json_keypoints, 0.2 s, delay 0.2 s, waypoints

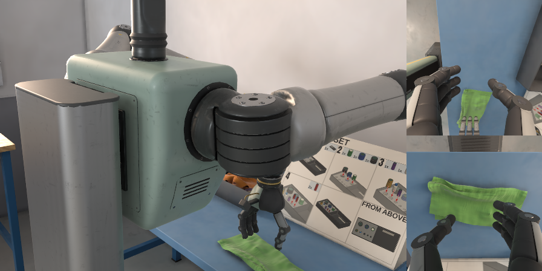R 387 -33 72, -1 1 -100, -3 100 1, 72, tips 0 -45 145, 23 44 147, 0 44 147, -23 44 147. L 394 226 137, 0 0 -100, 100 -4 0, 52, tips 0 36 145, 23 -34 147, 0 -34 147, -23 -34 147. Base. Camera -395 -619 647, 66 69 -30, 73 -68 2
{"right": {"points": [387.8, -34.0, 192.0, 388.1, -79.0, 71.7, 385.0, 12.6, 72.4], "thumb": [0.0, -45.4, 145.1], "index": [23.0, 43.6, 146.6], "middle": [0.0, 43.9, 146.9], "ring": [-23.0, 43.6, 146.7]}, "left": {"points": [394.4, 226.3, 256.6, 429.7, 224.7, 136.4, 358.0, 227.8, 136.7], "thumb": [0.0, 35.7, 145.3], "index": [23.0, -33.8, 146.8], "middle": [0.0, -33.9, 146.6], "ring": [-23.0, -34.1, 146.7]}, "base": [0.0, 0.0, 0.000]}

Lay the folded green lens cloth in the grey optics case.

{"right": {"points": [387.6, -25.3, 183.4, 381.1, -70.2, 63.1, 391.5, 21.3, 63.6], "thumb": [0.0, -45.2, 145.1], "index": [23.0, 43.7, 146.6], "middle": [0.0, 44.3, 146.9]}, "left": {"points": [394.3, 225.6, 256.3, 429.7, 224.1, 136.1, 357.6, 227.2, 136.5], "thumb": [0.0, 36.1, 145.4], "index": [23.0, -34.1, 146.8], "middle": [0.0, -34.1, 146.6], "ring": [-23.0, -33.5, 146.7]}, "base": [-0.1, -0.2, 0.000]}
